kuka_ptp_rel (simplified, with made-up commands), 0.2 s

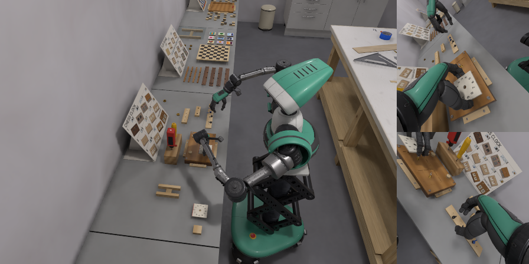R joints 84 101 -79 134 84 -51 10, 393 -306 994, 0 -1 -100, 91 42 0, 36, tips 15 21 124, 24 72 125, 7 72 125, -10 40 66, -22 39 59. L joints 69 38 -64 103 91 -71 -33, 440 15 956, 0 1 -100, 1 100 1, 69, tips 15 -5 124, 24 -89 125, 6 -89 125, -10 -42 56, -22 -42 51. Torso joints 270. Base. Camera 334 1166 2155, 9 -73 -68, -99 -13 1

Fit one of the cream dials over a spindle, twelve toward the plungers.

R: PTP_REL {A1 -0.01, A2 -0.03, A3 -0.01, A4 -0.06, A5 0.02, A6 0.01, A7 -0.04}
R: GRIP(35.7)
L: PTP_REL {A1 -0.05, A2 -2.58, A3 -0.92, A4 -1.57, A5 -1.42, A6 0.46, A7 0.53}
L: GRIP(54.0)
